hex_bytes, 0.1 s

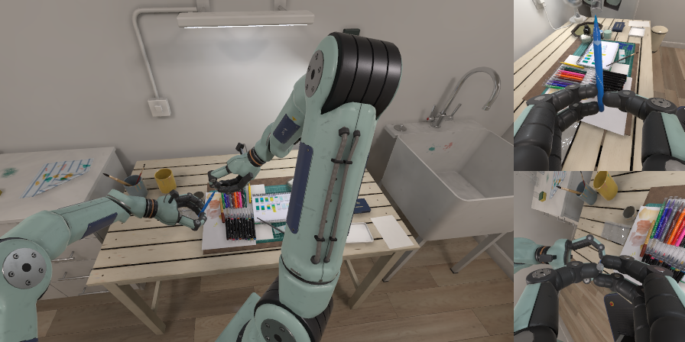R -132 581 554, -70 72 2, 68 64 36, 0, tips 0 -12 159, 15 12 161, -15 1 157. L -196 691 532, 73 57 36, 44 0 -90, 4, tips 0 16 158, 15 -11 160, -15 -11 159. Camera 838, 0 67 74, 100 0 0

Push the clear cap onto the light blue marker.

7F8803819800800800FFF800800800800800800800800800800800800800800800FFF800800800800800800800800800
